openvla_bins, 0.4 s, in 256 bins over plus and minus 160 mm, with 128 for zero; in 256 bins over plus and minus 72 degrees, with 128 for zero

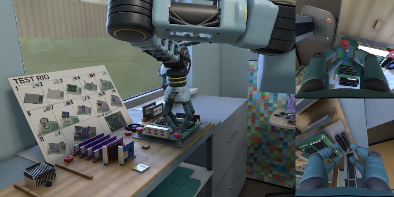R 124 -29 1061, 25 96 -11, 84 -16 52, 23, tips 19 -20 131, 19 19 131, -19 19 131, -19 -19 131. L 104 84 800, 8 96 28, -93 -3 36, 11, tips 18 14 131, 19 -13 131, -19 -13 131, -19 13 131. Base. Camera 342, -5 -97 -22

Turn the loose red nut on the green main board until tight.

128 128 128 128 128 128 53 128 128 128 128 128 128 128 128 128 128 128 128 128 133 129 127 125 127 25 128 128 128 128 128 128 128 128 128 128 128 128 128 128 128
